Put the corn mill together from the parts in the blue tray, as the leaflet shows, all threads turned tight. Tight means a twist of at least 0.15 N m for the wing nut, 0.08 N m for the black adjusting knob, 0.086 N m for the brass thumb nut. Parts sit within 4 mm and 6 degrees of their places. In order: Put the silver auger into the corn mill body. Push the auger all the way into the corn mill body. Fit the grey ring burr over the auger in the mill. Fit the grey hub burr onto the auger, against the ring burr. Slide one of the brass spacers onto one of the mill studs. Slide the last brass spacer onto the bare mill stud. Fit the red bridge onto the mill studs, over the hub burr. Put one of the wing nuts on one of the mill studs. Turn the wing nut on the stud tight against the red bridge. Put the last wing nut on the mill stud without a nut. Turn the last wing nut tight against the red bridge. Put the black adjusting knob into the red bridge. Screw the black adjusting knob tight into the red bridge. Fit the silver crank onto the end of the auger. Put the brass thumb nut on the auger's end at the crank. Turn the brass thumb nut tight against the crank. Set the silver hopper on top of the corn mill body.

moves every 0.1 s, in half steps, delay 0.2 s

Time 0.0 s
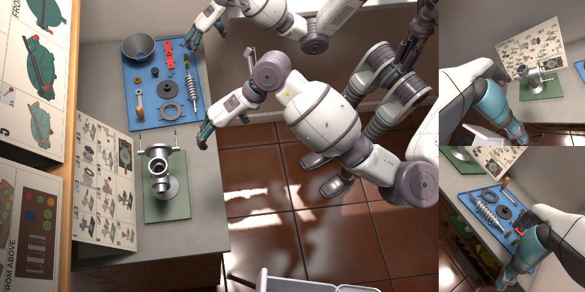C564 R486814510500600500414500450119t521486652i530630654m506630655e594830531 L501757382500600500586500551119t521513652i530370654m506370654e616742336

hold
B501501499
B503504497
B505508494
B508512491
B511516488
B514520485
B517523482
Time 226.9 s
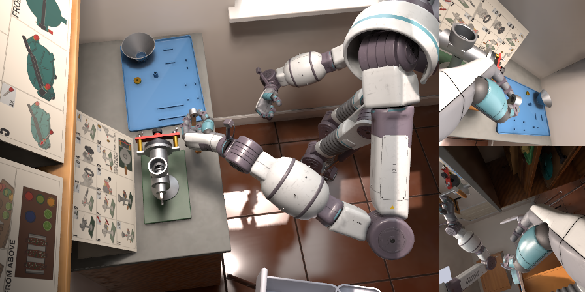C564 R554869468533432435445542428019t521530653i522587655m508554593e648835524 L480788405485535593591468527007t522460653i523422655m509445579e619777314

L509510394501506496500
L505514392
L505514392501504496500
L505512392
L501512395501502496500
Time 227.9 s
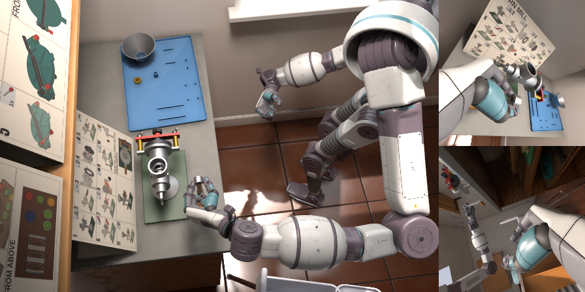C564 R554869468533432435445542428019t521530653i522587655m508554593e647834524 L482794349492531595590462520006t521460653i523422655m509445579e624777315

L436524422501502496500
L432522435
L436520449500500498500e422484491
L443516472500500498500
L452512493500500498500
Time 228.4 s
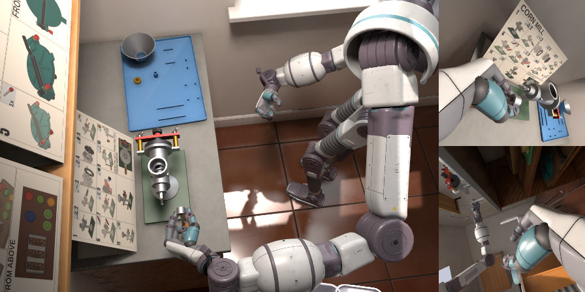C564 R554869468533432435445542428019t521530653i522587655m508554593e647834524 L468800329495529596589459517006t521460653i523422655m509445579e603776312

L465506511500498498500
L477502522500498498500
L487500522
L490498516
L497500508
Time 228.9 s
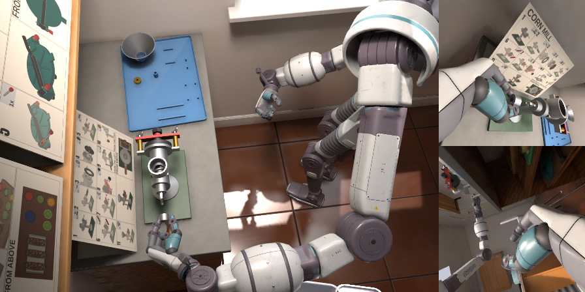C564 R554869468533432435445542428019t521530653i522587655m508554593e647835524 L457803330496528596589457516006t521460653i523422655m509445579e594775313

hold
hold
L500498500t506476492i505526490
hold
L500498502498500500500
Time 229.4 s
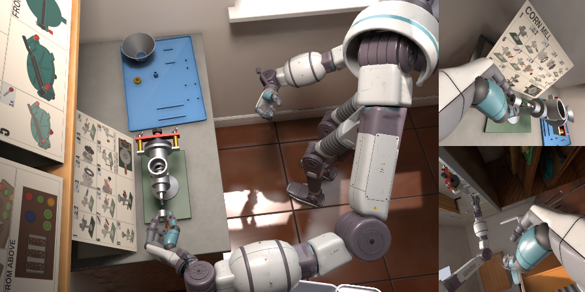C564 R554869468533432435445542428019t521530653i522587655m508554593e647835524 L457803331496528596589457517006t521460653i523422655m509445579e594775313

L501498506498498502500
L501498510496496503500
L502498512496494503500
L502498512497494505500
L502498512497496505500
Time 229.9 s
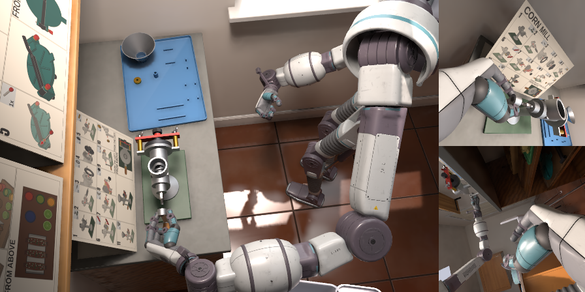C564 R554869468533432435445542428019t521530653i522587655m508554593e647835524 L457803333493530595589458520006t522460653i525422655m509445579e596776313

L499498510496498503500
L497498510
L500500512
L500500512
L500500512
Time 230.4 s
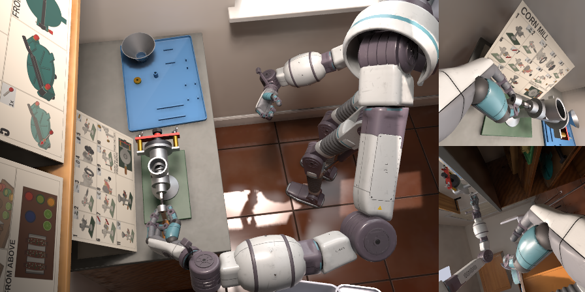C564 R554869468533432435445542428019t521530653i522587655m508554593e647835524 L457803336490532594589461522006t522460653i525422655m509445579e598777313

L498498512
L498498512
L497498510
L499498510t506476492
L500498512
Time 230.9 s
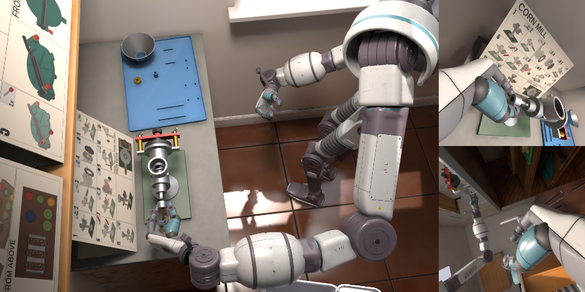C564 R554869468533432435445542428019t521530653i522587655m508554593e647835524 L456803338490532594589461522006t522460653i525422655m509445579e598777313

L500498512
L500498512e499494496
L498498512
L498498514
L500498500
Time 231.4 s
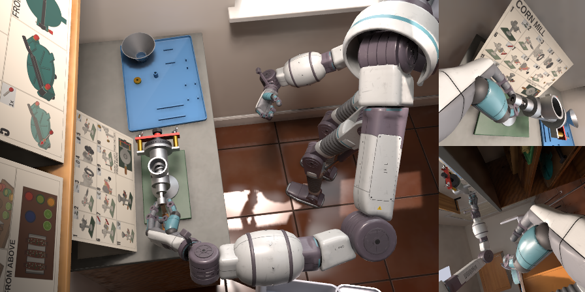C564 R554869468533432435445542428019t521530653i522587655m508554593e647835524 L456803341490532594589461522006t522460653i525422655m509445579e599776313

hold
Lt507475492
hold
hold
hold
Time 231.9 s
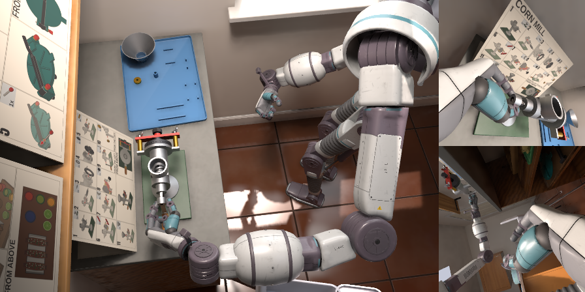C564 R554869468533432435445542428019t521530653i522587655m508554593e647835524 L456803341490532594589461522006t523461653i525423655m509445579e598776313

L500498502499500504500
L501498504498500514500
L503498504496500525500
L502498502496500529500
L503498504498500525500
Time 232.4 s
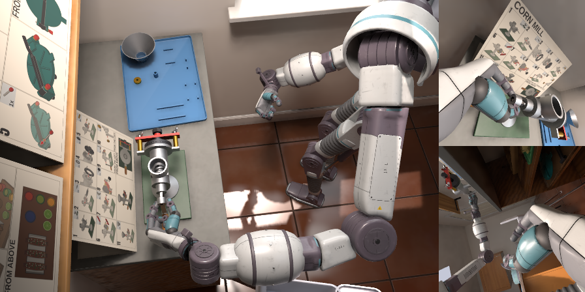C564 R554869468533432435445542428019t521530653i522587655m508554593e647835524 L456803341488532594592469523007t523461653i525423655m509445579e600781316

L501498504498500514500
hold
hold
hold
L501496504503500492500
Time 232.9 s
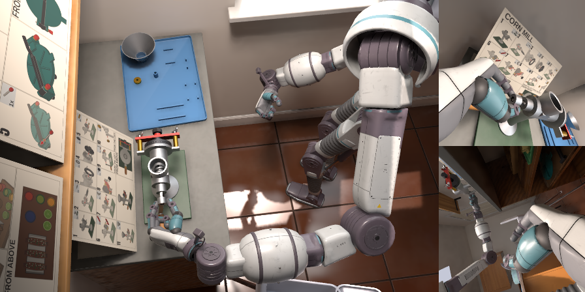C564 R554869468533432435445542428019t521530653i522587655m508554593e647835524 L456803341484532593595480523007t524461653i525423655m509445579e602787319

L498496502503500479500
L498496502504500473500
L497496505504500471500
L499498504504500471500
L498496502504500471500
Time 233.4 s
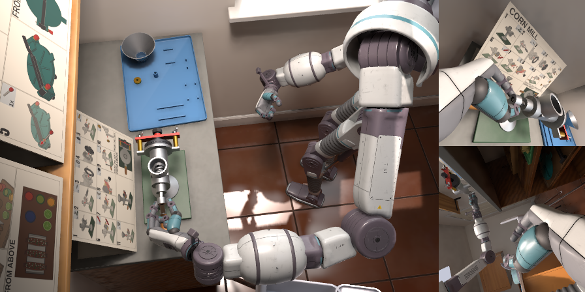C564 R554869468533432435445542428019t521530653i522587655m508554593e647835524 L456803341488531594591466523007t524461653i525423655m509445579e599779315

L498496502504500471500
L496496503502500471500
L498498502501500480500
hold
L501498504
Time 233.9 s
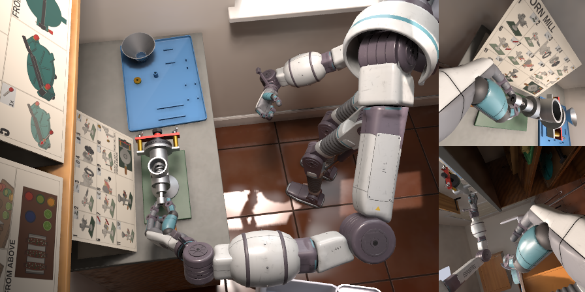C564 R554869468533432435445542428019t521530653i522587655m508554593e647835524 L456803341496530595580444521006t523460653i525422655m509445579e594769309

hold
hold
hold
L498498502501500494500
L498498502502502484500
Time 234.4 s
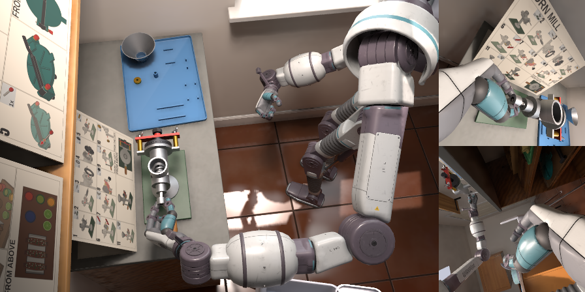C564 R554869468533432435445542428019t521530653i522587655m508554593e647835524 L456803341496530595579443521006t522460653i526423655m509445579e594769309

L497498505502502475500t508476492
L496498503504502471500
L498498502504500473500
hold
L499498504499500494500
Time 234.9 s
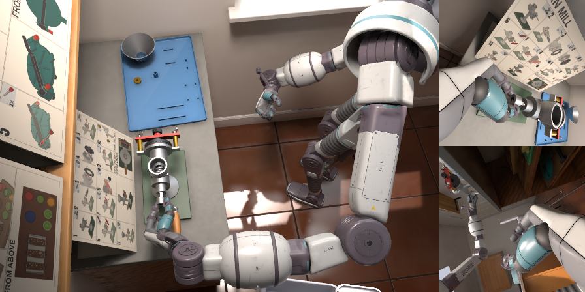C564 R554869468533432435445542428019t521530653i522587655m508554593e647835524 L455803341502527596567428518006t522460653i526423655m509445579e587761307

hold
hold
hold
L501498504499500504500
L501498504498500514500
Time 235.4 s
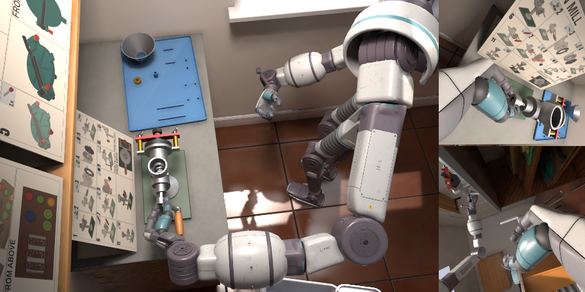C564 R554869468533432435445542428019t521530653i522587655m508554593e647835524 L455803341503527596565427519006t522461653i526423655m509445579e586760307

L501498504496500525500
L503498504496500529500
L503496504496498529500
L501498504496498529500
L503498504496500529500
